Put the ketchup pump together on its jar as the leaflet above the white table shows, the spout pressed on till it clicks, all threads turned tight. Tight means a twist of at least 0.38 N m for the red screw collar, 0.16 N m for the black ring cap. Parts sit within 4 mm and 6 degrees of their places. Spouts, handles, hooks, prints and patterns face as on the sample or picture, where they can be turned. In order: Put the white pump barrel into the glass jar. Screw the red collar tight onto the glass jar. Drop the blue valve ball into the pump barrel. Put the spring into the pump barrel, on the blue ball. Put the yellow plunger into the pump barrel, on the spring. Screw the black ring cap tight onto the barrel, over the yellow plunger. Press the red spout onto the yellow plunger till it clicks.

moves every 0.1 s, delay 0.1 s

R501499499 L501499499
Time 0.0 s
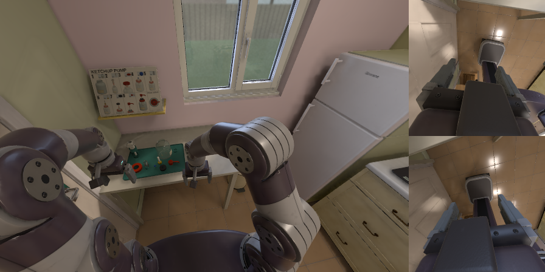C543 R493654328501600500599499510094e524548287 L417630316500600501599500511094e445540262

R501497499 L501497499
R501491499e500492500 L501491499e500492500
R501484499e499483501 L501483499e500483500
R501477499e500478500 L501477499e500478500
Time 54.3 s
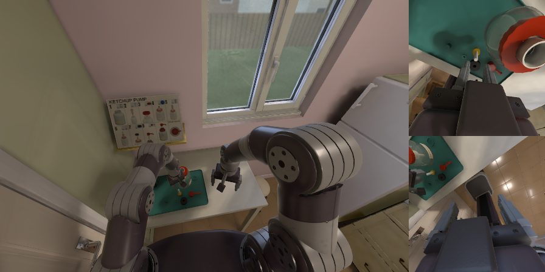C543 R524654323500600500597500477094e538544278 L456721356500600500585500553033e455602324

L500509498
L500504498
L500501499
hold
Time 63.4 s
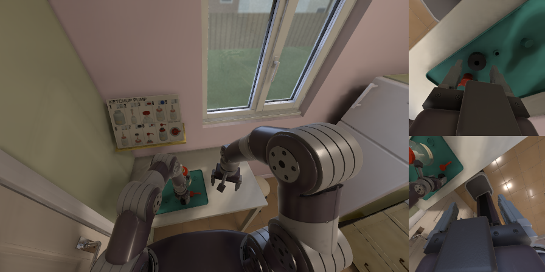C543 R524654323500600500597500477094e538544278 L465739344500600500416500554066e462615324

L500516499
L500513499
L500508499
L500503499
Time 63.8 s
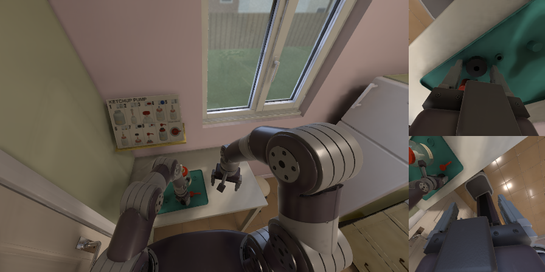C543 R524654323500600500597500477094e538544278 L465746344500600500416500554066e462622324

L500501499
hold
hold
L500499500500500500460
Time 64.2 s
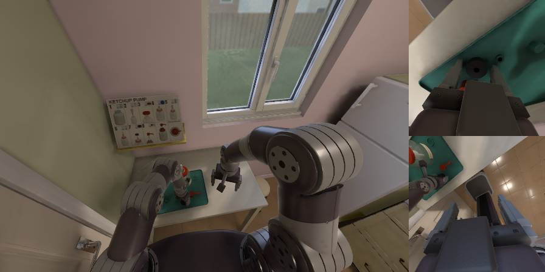C543 R524654323500600500597500477094e538544278 L465746344500600500416500554066e462622324

L500499500500500500460
L500499499500500500460
L500499499500500500490
L500497499500500500490
L500490499500500500490
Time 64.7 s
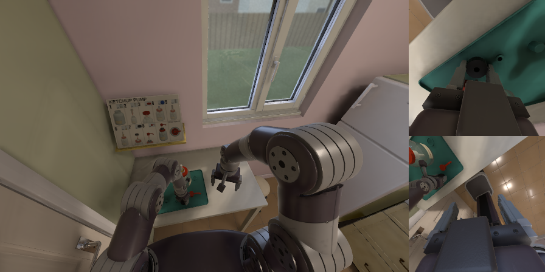C543 R524654323500600500597500477094e538544278 L465746344500600500416500554047e462622324

L500481500
L499467502500499500500
L499454506
L499448510500498501500
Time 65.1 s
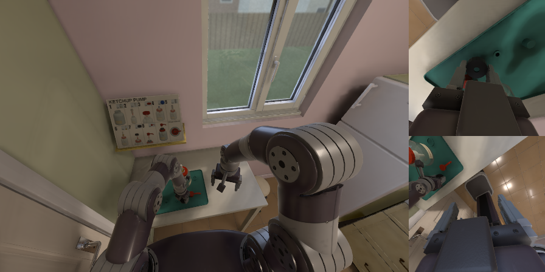C543 R524654323500600500597500477094e538544278 L465735345500600500415500553047e461609323

L499447514499497501500
L498448519499496500500
L498451522499496500500
L498452525500496500500
